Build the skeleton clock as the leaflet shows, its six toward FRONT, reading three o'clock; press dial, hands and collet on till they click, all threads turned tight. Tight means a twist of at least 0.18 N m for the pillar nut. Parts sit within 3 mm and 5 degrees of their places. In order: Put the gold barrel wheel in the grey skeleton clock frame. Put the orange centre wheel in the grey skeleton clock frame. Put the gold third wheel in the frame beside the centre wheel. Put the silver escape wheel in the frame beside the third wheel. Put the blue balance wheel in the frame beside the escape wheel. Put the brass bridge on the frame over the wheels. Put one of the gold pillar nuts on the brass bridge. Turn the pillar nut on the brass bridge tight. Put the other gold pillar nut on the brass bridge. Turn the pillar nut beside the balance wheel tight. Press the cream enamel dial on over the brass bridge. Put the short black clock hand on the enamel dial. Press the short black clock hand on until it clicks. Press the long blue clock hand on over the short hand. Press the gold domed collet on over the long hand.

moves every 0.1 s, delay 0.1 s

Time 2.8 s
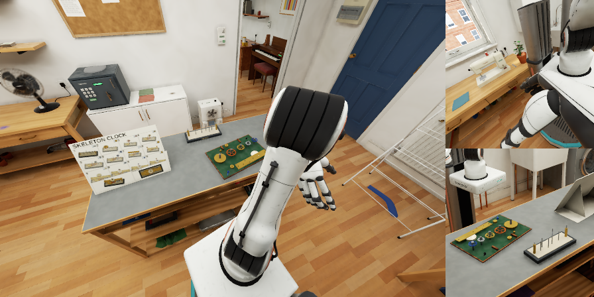C545 R612631329569566470452510413136t521485675i530648677m506649678r482650673l460647646e537535303

hold
Ri499500500m500498500
Ri497500500m500473498r500485502l500497502
Ri494500500m501437479r501441491l502469509
Ri493500499m502423446r502416458l509424494
Rm503445439r503430425l510414454
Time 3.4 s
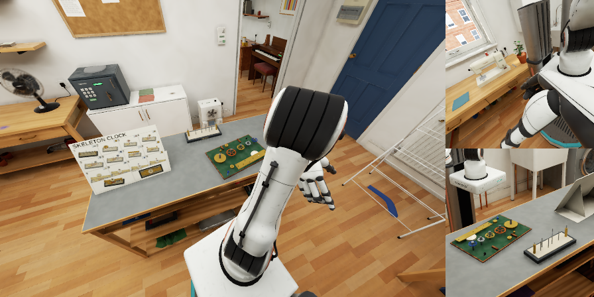C545 R612631329569566470452510413110t521484675i524647677m507584654r483588661l464608655e537535303

Rm502478457r502469435l506446436
Rr501494470l501486452
Rm500499491r501500496l500501479
Ri500501500m500500494r501500496l501501493
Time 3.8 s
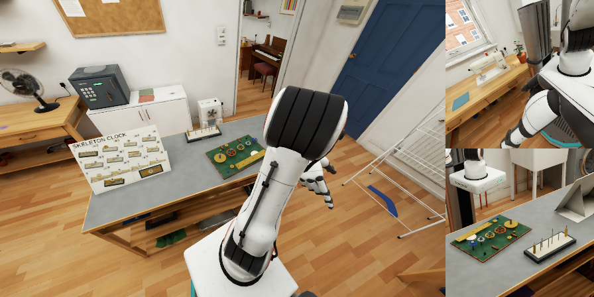C545 R612631329569566470452510413097t521484675i522643678m509562610r485556599l469555590e537535303

R500500502500498500500t500506501i500496500l501501495
R501501505499495501500t500511501i500490500
R501502510498491503500t500513501i500488500
R502503515497488504500t500513500i500489499
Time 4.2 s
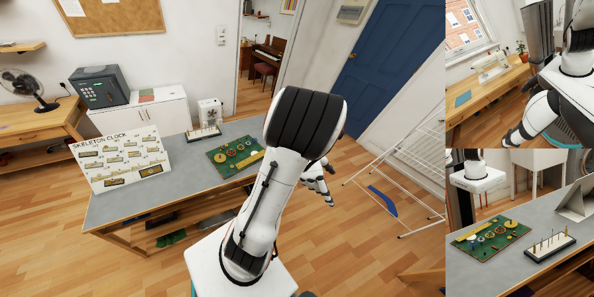C545 R613631331570567474459508409081t522495677i522633678m509562606r486557594l470556585e537535304

R502505522496483506500t499512500i499488500
R501506527495479507500t499512500i499488500
R500507532494475507500t500513500i500487500
R498508537492472508500t500512500i500488494
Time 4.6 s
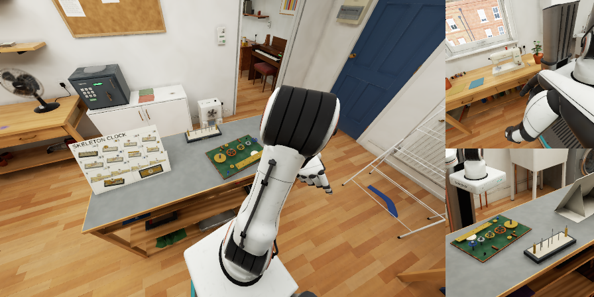C545 R614634344568572490487498401058t521511677i521618678m509562606r486557594l470556585e535536306

R494508540491470509500t501510499i501488486
R491508542490470508500t501509494i502488480
R487509540490471507500t500510486i502490485
R484510541489470507500t501509484i502490493
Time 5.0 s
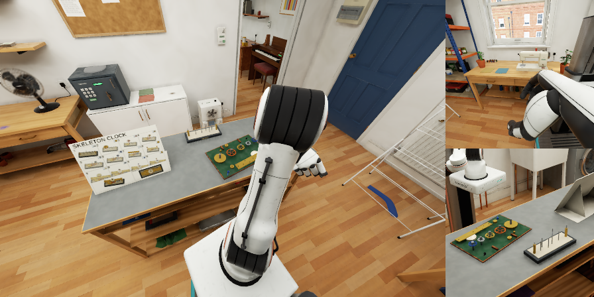C545 R610639362560580506532483407035t522525670i523600658m509562606r486557594l470556585e532536308

R481509540488470507500t499503491i501490499
R479509538488470506500t501506491i500495500
R476510538487470505500t502510494i501495500
R473510537487470504500t502511495i500496500
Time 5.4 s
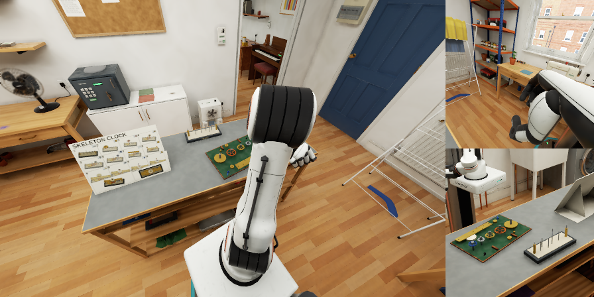C545 R600644380548587513570471435022t523534656i524592657m509562606r486557594l470556585e529537310

R470510535487471503500t501508499
R468510533486471503500
R466510531486471502500
R464510529486471502500t500501499
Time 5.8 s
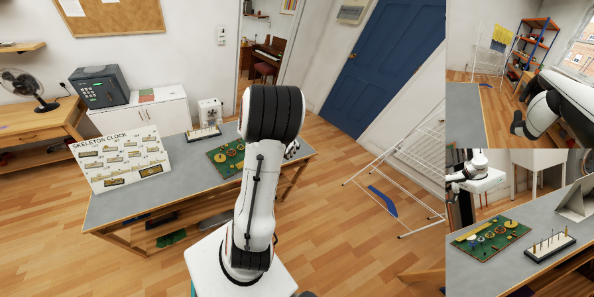C545 R587649395539591511590464477012t524542655i525589657m509562606r486557594l470556585e526537312

R461511527486470501500t500501499
R460511525485471500500t500502500
R459511522485471499500t501500500i500498499
R457511521486470498500t501503499i501495498m500500497r500501497l500500498
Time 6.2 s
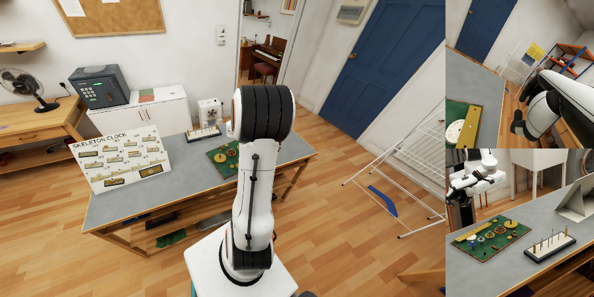C545 R569654406537593505589463526011t524543655i525589657m509562606r486557594l470556585e522537312

R457511516487472497500t500502500i500499500m500499500r499500500l501500500
R455511515486471497500t500501500i500501500m500500501
R455511512486471496500r500500501l500500501
R455511510486471495500
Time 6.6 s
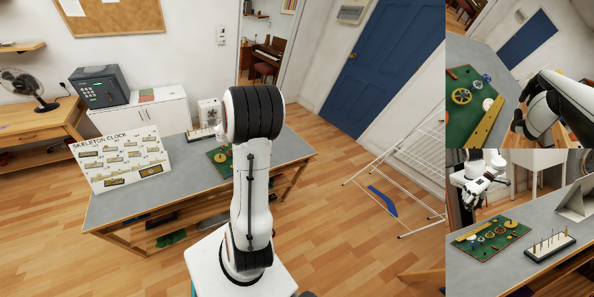C545 R551659412542591501566469568009t524545654i525589657m509562605r486557594l470556585e518538313

R455511508487472495500
R454511506487471494500
R454512503488471494500
R454512500488471493500
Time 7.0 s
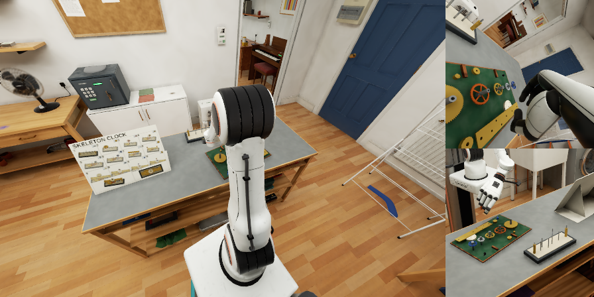C545 R531664416551586503528481594009t524545654i525589657m509562606r486557594l469556585e514538313

R458511498489473493500
R462509497491476494500
R468507496492480495500
R474506496494483496500
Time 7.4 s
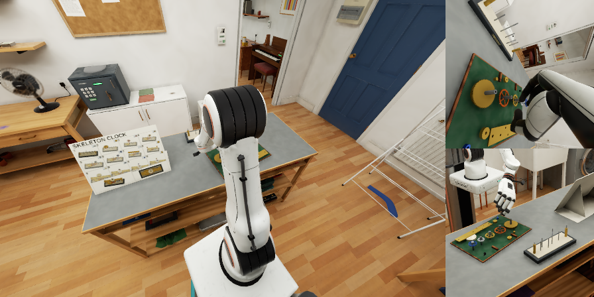C545 R515668415559580510491494599009t524545654i525589657m509562606r486557594l469556585e510538312

R481505497496488498500
R488503497497492499500
R494501498498495500500
R498499499499498500500
